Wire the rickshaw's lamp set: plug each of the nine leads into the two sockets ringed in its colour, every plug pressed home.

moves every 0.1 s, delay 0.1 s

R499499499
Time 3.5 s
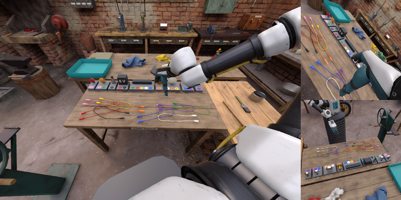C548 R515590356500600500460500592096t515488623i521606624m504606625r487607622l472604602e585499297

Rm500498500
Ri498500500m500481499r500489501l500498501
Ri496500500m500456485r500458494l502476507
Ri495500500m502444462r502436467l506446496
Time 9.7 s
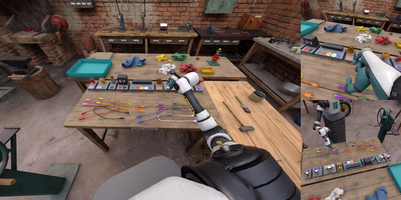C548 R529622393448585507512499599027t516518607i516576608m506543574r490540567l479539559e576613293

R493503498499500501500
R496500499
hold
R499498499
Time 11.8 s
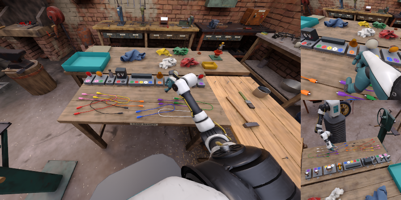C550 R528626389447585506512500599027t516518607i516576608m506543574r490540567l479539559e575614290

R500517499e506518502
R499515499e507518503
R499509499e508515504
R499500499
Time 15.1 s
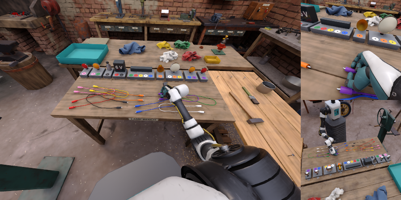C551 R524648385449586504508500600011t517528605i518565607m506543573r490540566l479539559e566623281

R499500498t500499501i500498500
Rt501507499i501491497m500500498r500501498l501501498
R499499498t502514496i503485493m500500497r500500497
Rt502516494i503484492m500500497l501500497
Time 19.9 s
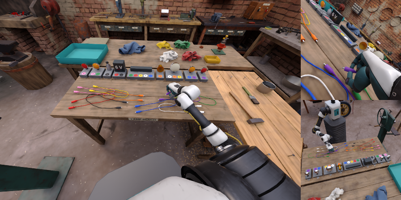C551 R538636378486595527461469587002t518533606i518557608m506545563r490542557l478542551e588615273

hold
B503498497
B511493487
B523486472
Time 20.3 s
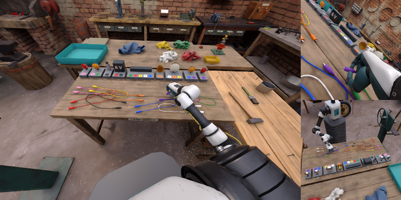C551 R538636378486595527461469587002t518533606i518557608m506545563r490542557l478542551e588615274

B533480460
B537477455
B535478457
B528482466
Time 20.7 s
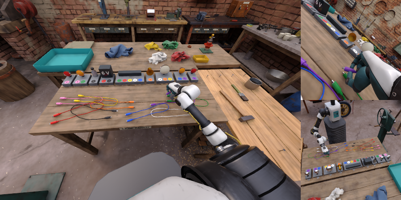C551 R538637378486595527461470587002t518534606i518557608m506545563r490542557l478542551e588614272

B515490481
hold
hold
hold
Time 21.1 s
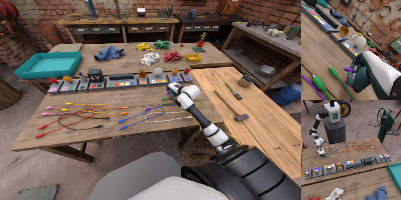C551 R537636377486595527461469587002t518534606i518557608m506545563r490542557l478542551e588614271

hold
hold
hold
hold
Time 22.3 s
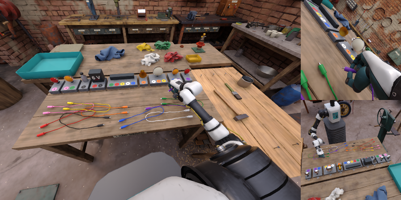C551 R544633387494593537447466578002t518533606i518557608m506545563r490542557l478542551e589612277

R518492527517483480500t501508496i502491494
R518493526517483480500t501509496i502490494
R517494524516484481500t501510495i502489494
R517493523516485482500t501509496i502491495
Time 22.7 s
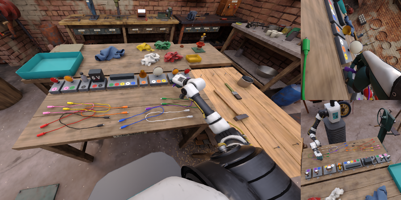C551 R553630400508580560420470551002t519533606i519557607m506545563r490543556l478542551e590607284

R516494521515485483500t500508496i501492495
R515494520513486484500t500504498i499495497
R515494521513487485500i500495497
R514495522512488486500
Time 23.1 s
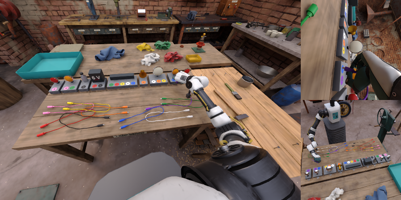C551 R559628409511566574407480531003t519533607i518557608m506545563r490543556l478542551e590605288

R513497521510490488500
R511499521509491489500
R508501519507492491500
R505502516506494493500t499506497i501494497
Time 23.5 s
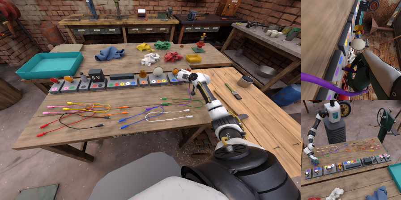C551 R564628420509552585401493515003t519533607i518557608m506545563r490543556l478542551e585601297

R502503513
R500504510502498498500
R499502505
hold
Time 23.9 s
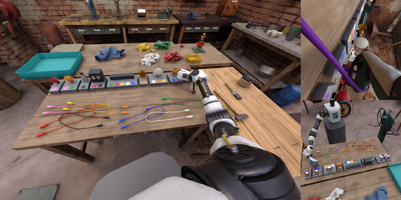C551 R565630425508549587401496511002t518534607i518557608m506545563r490543556l478542551e580600302

hold
hold
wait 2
R499497498
hold
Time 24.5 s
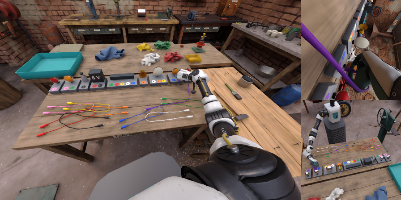C551 R565630425508549587401496511002t518534607i518557608m506545563r490543556l478542551e580600302

hold
hold
R499499499498500500500
R499501500496500500500
R499503499
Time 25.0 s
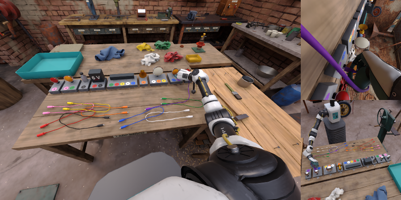C551 R565631425508551585401497511002t518534607i518557608m506545563r490543556l478542551e579600303

R499503499
R500503498
R499502498
R499503498
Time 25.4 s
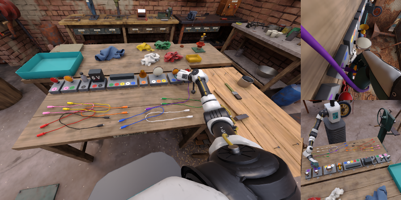C551 R565633425508552585401497511002t517534607i518557608m506545563r490543556l478542551e578600303

R499504498
hold
Rt501507497i501492497
R500501498499501500500t502508496i502491496
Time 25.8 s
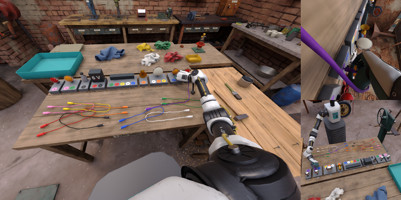C551 R565634425508552585401497511002t517534606i518557608m506545563r490543556l478542551e578600304

Rt502509495i502490495
Rt502511494i502489494
Rt502512494i502488493
Rt502515492i503485491
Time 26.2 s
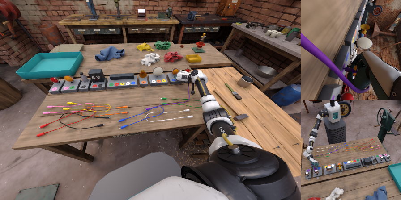C551 R565634425508552585401497512002t517534606i518557608m506545563r490543556l478542551e578600304

R501503498t503518490i504483489
R501505498i503482489
R501507499
R501508500
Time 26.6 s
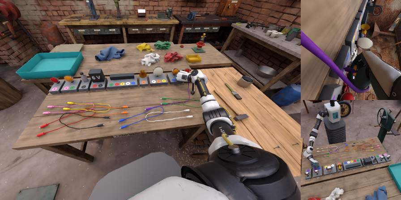C551 R565634425508552585401497512002t517534606i519557608m506545563r490543556l478542551e578600304

R499509498
R498510496
R500511494
R502509494
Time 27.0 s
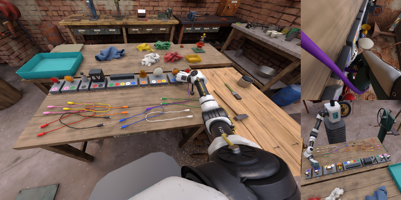C551 R565636426508552585401497512001t516534606i519557608m506545563r490543556l478542551e577600305

R504509495
R504510496
R503509497
R501509498
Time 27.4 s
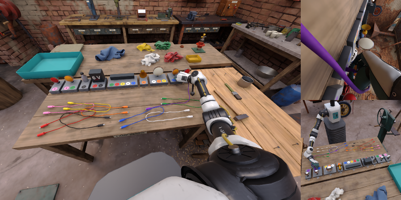C551 R566636425508552585401496512001t515535606i519557608m506545563r490543556l478542551e578600305

hold
hold
R500503498t505517490
R499497499t503510496i502490493m500500502r500499502l500500501
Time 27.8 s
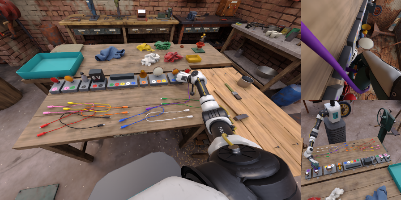C551 R565636426508552585401496512001t515535606i519557608m506545563r490543556l478542551e577600305

R499496497t502495500i499506498m500499506r500499504l501497503
R499495494t500485501i497518499m500497509r500497507l501498507
R498492488t500483501i497520500m500498506r500498508
R498487483t499487501m500500506l500500504
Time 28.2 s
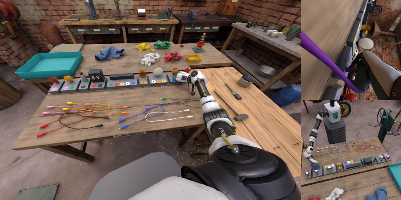C551 R565636424508553584401497512014t516526606i517568607m506543570r490540561l479539556e578601303

R497483476t500495500i499505500r500500502l500500502
R497480473r500500501
R496485480i500499500l500500501
hold
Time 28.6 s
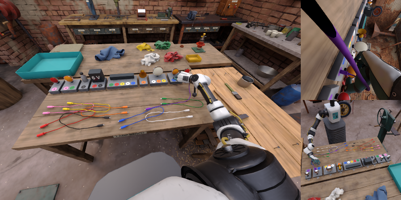C551 R564629414509553585401497512027t516518607i516577607m506543574r490540566l478539559e589601293

R498498498
hold
hold
hold
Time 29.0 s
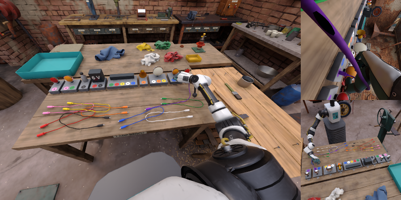C551 R564629414508553585401497512027t516518607i516576607m506543574r490540566l478539559e590601292

R498492490
R496486481499500501500
R492481473495501505500
R488480471491502509500
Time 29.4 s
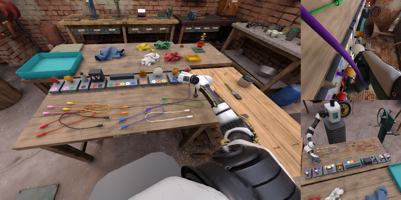C551 R562625408507555583401494513027t516518607i516576607m506543574r490540566l478539559e596598287

R483480468486503512500
R478481467481505515500
R473483466477507517500
R469485467475508518500
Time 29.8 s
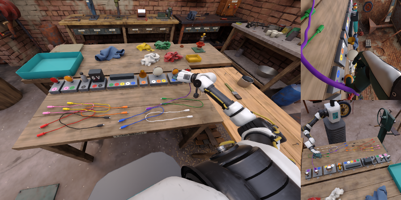C551 R554619394500575567405479522027t516518607i516576607m506543574r490540566l478539559e606587284

R468488469473510519500
R468492471473511519500
R467495472472513518500
R467498472472514517500
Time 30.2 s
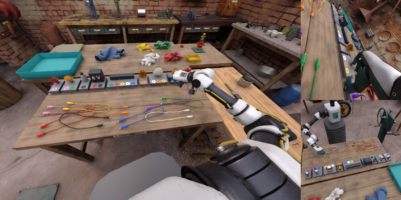C551 R540616381485593535417469547027t516518607i516576607m506543574r490540566l478539559e606586285

R467501471473516516500
R468504471473517515500
R466508470473518515500
R465511469474518514500
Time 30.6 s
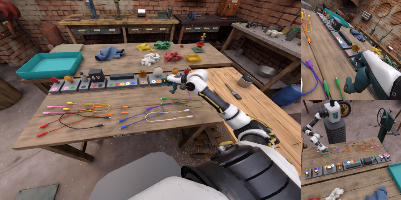C551 R528618370471596507435475572027t516518607i516576607m506543574r490540566l478539559e602593284

R464516468476518512500
R465520468478518511500
R468523471483515508500
R475522477488510505500
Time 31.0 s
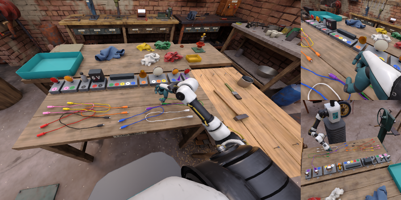C551 R512627355453587484461495592027t516518607i516576607m506543574r490540566l478539559e585615276

R483520486494505503500
R490517492498502501500
R496510497
hold
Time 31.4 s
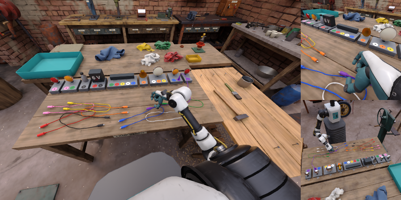C551 R507634351450585482466500594027t516518607i516576607m506543574r490540566l478539559e577622271

hold
R499498499
R498500499t501505499i501494500
R492511498500501500500t501505500i501490501
R486523497500503499500i501495500
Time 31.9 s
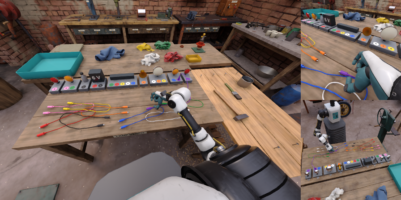C551 R507635351450585482466499594023t516520606i517573607m506543574r490540566l478539559e575623270

R484529496500503499500t500502500i500495500
R488526497500502499500i500498500
R493520498t500501500
R497513499t500503500i500499500
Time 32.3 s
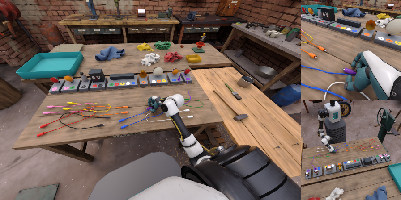C551 R502646350450585483469500595017t517523606i517567608m506543574r490540566l478539559e563630263

R499506499t500502500
Rt500504499i501494498m500500499r500501499l501500499
Rt500510497i502489496m500500497r500500497l501500497
R498501499t501514495i503486494
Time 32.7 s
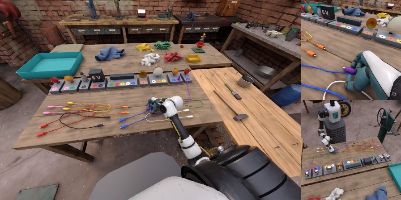C551 R501648350450585484469500595013t518525606i518564607m506543573r490540565l479539559e560631262

Rt499501501i499505502m500500502r500500501l500500501
Rt499496502i498510504l500500502
Rt499495503i497512504r500500503
R499500499t499495502i499505501m499501502l500500501
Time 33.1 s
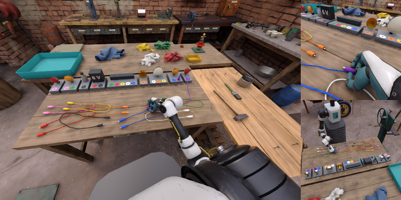C551 R501648350450585484469500595009t518530605i518564607m507543574r490540565l479539559e560631262

R500500499t499496502
R500500499
Rt499497501
R499499499
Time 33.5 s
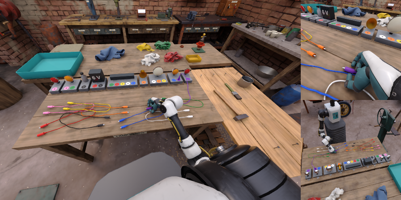C551 R501648350450585484469500595014t518527607i517568608m506544575r490540566l479539559e560631262

hold
hold
Ri500499500m501500499
hold
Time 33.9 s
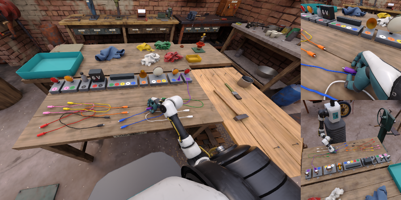C551 R501648350450585484469500595015t517526607i517568608m506544575r490540566l479539559e560631262

Rt499499500
R500500499
Ri500499500
Rt499500500
hold
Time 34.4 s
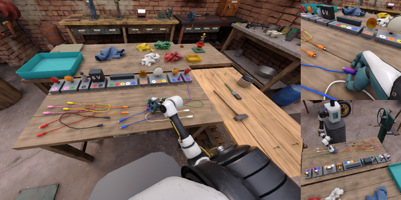C551 R501648350450585484469500595014t517526607i517567608m507544574r490540566l479539559e560631262

R500500499
hold
hold
Rt499503500i500496500
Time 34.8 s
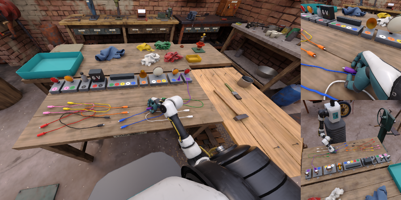C551 R501648350450585484469500595014t518527606i517567608m507544574r490540566l479539559e560631262

Rt500505500i501495500
Ri501495500
Ri501495500
Ri500495500
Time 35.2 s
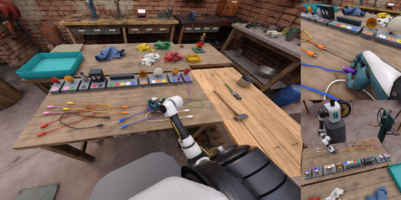C551 R501648350450585484469500595008t518530607i518562608m507544574r490540566l479539559e560630262

Rt499503500i500495500
Rt499504500i500495500
R499500499t499504500i500500499
Rt500502499i501498499r500500499
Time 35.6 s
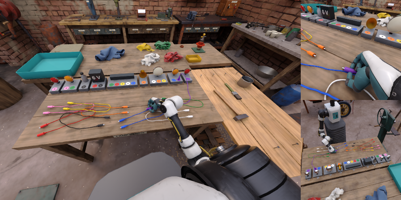C551 R501648350450585484469500595004t518531607i518557609m507544574r490540566l479539559e561630262

Rt500504498i501495498m500500497r500500497l500500498
Rt500504498i501494498l501500497
Rm500500497r500500497
Rm500500497r500500497l501501497
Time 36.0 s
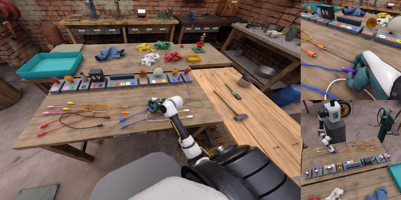C551 R501648350450585484469500595003t518533607i519557608m507544572r490540564l479539557e561630262

Rm500500497r500500497
Rm500500497r500500497l500500498
R499499500t500505498i501494498m500500497r500501497l500500498
R501493501503499500500t500508496i501491495m500500497l500501498
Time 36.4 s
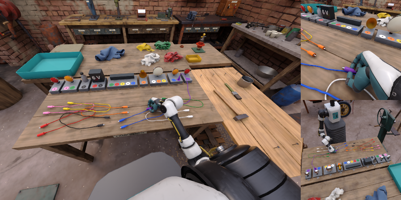C551 R501648350450585484469500595003t518533607i519557608m507544568r490540560l479540555e561630262

R505486502506498498500t501513493i503487492m500500497
R513479504511495495500t500511494i502489494m500500497r500501498l500501498
R522478507514492491500t500506497i501493497
R531479511517489486500m500501498
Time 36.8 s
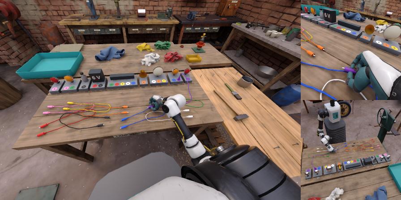C551 R507642352457590492462490592002t517533607i518556608m507544564r490541557l478541552e569628264

R538482514519486482500r499501499l500501499
R542484516520484478500
R544488517519482477500
R543490518518481476500r500501499
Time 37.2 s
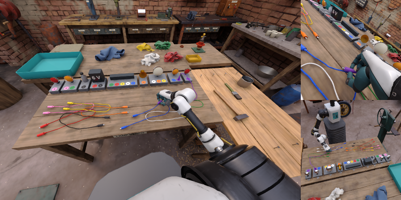C551 R522637358480598509442481579003t517533607i518557608m507545563r490542557l478542551e583619268

R543492519517481475500
R542493519516481475500
R543494520515480475500
R544495520514479474500
